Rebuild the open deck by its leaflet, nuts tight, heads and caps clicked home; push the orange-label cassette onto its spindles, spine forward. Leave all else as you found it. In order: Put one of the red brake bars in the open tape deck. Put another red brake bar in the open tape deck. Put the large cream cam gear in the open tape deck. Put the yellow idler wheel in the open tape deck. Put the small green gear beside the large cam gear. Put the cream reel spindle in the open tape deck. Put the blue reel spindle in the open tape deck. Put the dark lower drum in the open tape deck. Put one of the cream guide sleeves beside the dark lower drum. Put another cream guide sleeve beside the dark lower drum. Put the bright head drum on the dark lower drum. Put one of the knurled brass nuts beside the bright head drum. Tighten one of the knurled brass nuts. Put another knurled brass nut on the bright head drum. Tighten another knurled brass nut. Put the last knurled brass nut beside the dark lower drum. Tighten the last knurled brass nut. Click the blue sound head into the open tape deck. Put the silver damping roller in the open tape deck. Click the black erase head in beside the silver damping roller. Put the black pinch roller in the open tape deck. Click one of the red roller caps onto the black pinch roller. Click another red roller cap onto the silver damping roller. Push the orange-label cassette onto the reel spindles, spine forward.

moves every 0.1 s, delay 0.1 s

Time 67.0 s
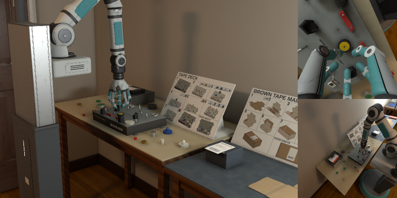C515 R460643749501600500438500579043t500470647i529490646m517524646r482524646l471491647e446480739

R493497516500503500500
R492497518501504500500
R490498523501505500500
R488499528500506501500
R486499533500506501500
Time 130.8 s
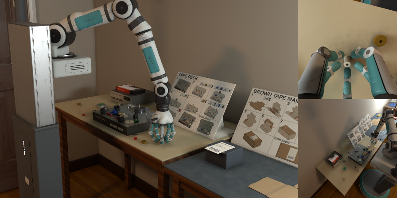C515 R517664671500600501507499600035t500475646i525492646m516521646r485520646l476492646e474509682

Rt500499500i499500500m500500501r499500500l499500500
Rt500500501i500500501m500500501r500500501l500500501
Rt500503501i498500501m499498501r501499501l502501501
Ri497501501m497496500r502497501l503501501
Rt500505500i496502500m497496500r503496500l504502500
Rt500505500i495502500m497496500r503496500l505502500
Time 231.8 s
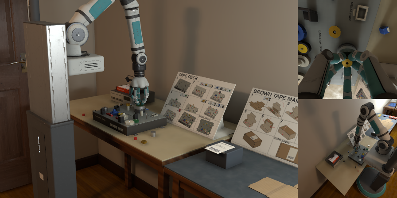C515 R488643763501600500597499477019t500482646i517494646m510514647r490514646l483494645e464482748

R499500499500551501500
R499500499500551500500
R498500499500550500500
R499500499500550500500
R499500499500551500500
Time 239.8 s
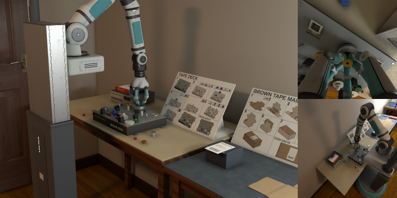C515 R488643763500600500519500402020t500482647i517494647m511515646r490515646l484495646e465482748

R500498499501552500500
R500498499501552500500
R499498499500552500500
R499498499500538500500
R499498498500517500500
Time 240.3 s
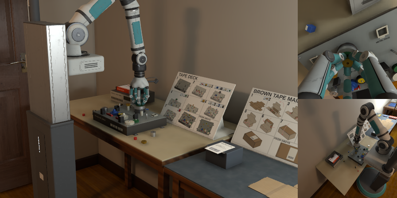C515 R488643763500600500430500428020t500482647i517494647m511515646r490515646l484494646e465482748

Rt500509495i487503493m492492494r507491494l511502494
Rt500508496i489502495m494493496r506492495l509502495
Ri490502495m494494496r506493495
Rt500504498i495501498m497497498r503497498l505501498
R500498499500498500500t500501500i500501500m500500499r501500500l501500500
R500498499500496500500t500499500i501500500m500501500r500501500l500500499
R499499499500493500500m500501500l500500499
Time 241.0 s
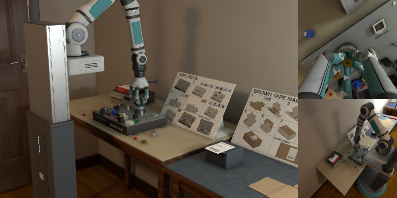C515 R488643763500600500426500433021t500481647i518494647m511515646r489515647l483494647e465482748

R499499499500480500500t500499499i501499499m500501500r500500499l500500499
R500499499500463500500m501501500r499501500l499500500
R500499499500452500500t500496500i503498500m502503500r498503500l496499500
R500499499500449500500t500497500i503499500m502502500
R500499499500449500500
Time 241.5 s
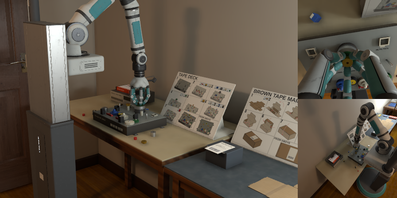C515 R488643763500600500468500405026t500479647i520493647m512517646r488517647l481493647e464482748

R500500499500450500500m501500500l499500500
R499500499500450500500
R499499499500449500500
R500499499500449500500
R500499499500449500500
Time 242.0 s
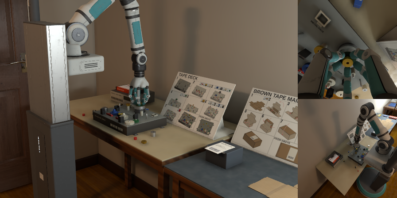C515 R488643763500600500560500420030t500477647i522493647m513518646r487519647l478493647e464482748

R500499499500449500500
R500499499500449500500i499500500
R499500499500449500500
R499500499500449500500
R500499499500449500500
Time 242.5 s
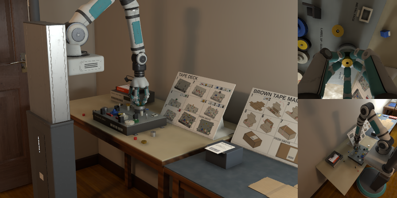C515 R488643763500600500600500505030t500477647i522493647m513518646r487519647l478493647e464482748

R500499499500449500500
R500499499500449500500
R499499499500450500500
R500499499500450500500
R500499499500449500500
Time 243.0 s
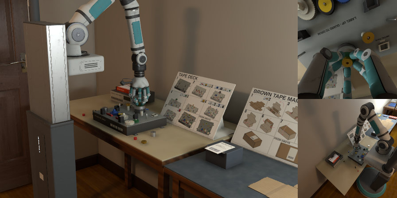C515 R488643763500600500552500585030t500477647i522493647m513518646r487519647l478493647e464482748

R500500499500449500500
R499500499500449500500
R499499499500449500500
R500499499500449500500
R500499499500449500500
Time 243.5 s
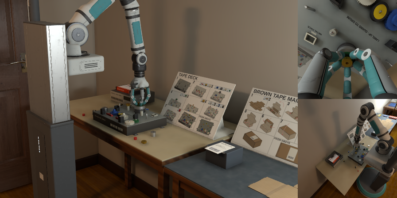C515 R488643763500600500459500591030t500477647i522493647m513518646r487519647l478493647e465482748

R499499499500449500500
R499499499500449499500
R500499499500449499500
R500499499500449500500
R500500499500450500500
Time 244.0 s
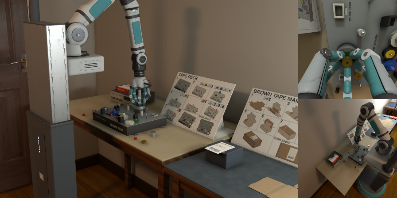C515 R488643763500600500401500517030t500477647i522493647m513518646r487519647l478493647e464482748

R500500498500465500500
R499499499500486500500
hold
hold
R500499499500505500500t500501500i499501500r500499500
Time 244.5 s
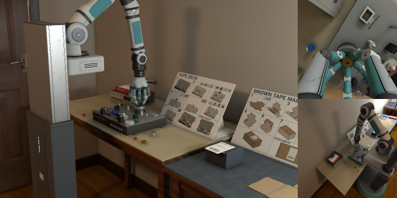C515 R488643763500600500406500466030t500477647i522493647m513518646r487519647l478493647e464482749

R500499499500512500500t500505500i495502500m498497500r502496500l504502500
R500500499501528500500i494502500m497496500r503496500
R500500499501543500500t500506500i494502500r503496500l505502500
R499499498500550500500t500501500i499500499m497496500r504495500l505502500
R499499499500551500500t500502499i497502498m499499499r501498499l501500499
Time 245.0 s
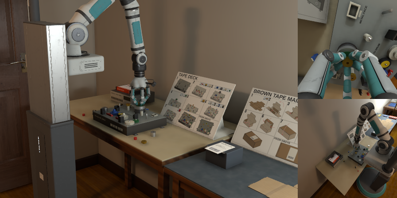C515 R488643763500600500400500506023t500481647i518494648m512516647r489516647l481494647e465482748

R499500499500551500500t500505497i492504495m496495496r504494495l507501496
R499500499500551500500t500510495i486506493m492491494r507490493l512503493
R499499499500551500500t500511494i484506492m491489493r508488492l514504492
R500499499500550500500i485506492
R500499499500550500500i486506492
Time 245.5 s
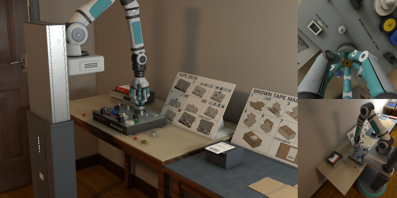C515 R488643762500600500449500586020t500482647i516494647m510514646r489515646l482495646e464482748

R500499499501551500500
R500499499501551500500
R500499499500551500500
R500499499500551500500
R500499499500551500500r508488492l514502493
